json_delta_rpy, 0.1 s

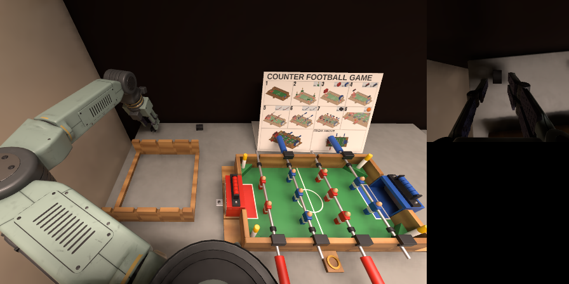R 824 271 56, 34 -4 -94, -10 -99 0, 39. Base. Head 0 46. Camera 237 0 548, 69 0 -72, 0 -100 0

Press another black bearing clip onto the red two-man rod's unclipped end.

{"arm": {"position": {"x": 2.5, "y": -0.1, "z": -8.1}, "grip": 0.30}}
